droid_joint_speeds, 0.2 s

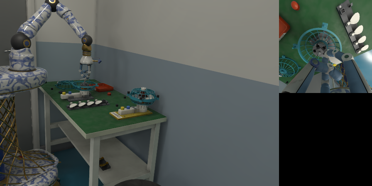R joints -8 38 -51 118 43 44 102, 398 -218 168, 1 0 -100, -99 -13 -1, 20, tips 0 27 99, 13 6 146, -11 5 146. Torso joints 570. Base. Camera -667 -1376 509, 81 53 -27, 57 -82 9

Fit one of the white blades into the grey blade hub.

[-0.24, 0.05, 0.00, 0.26, 0.26, -0.19, 0.52, 0.96, 0.000, 0.000, 0.000, 0.000, 0.000, 0.000, 0.000, 0.000, 0.000, 0.000, 0.000, 0.000, 0.00]
